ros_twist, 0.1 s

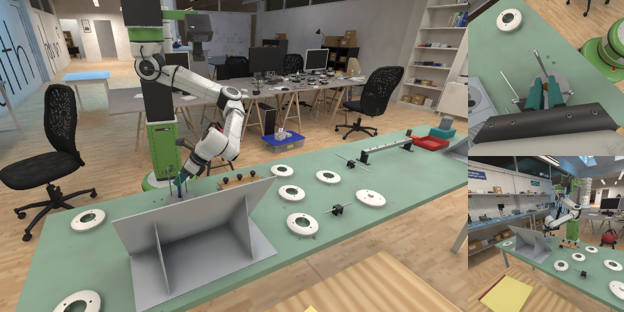R 707 52 114, -23 -60 -77, -93 36 0, 14. Base. Camera 1509 46 616, -86 24 -45, 27 96 0

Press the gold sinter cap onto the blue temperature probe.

twist: {linear: {x: 0.000, y: -0.001, z: -0.010}, angular: {x: 0.00, y: 0.00, z: 0.00}}
gripper: {position: 0.029}
cmd_vel: {linear: {x: 0.000, y: 0.000}, angular: {z: 0.00}}
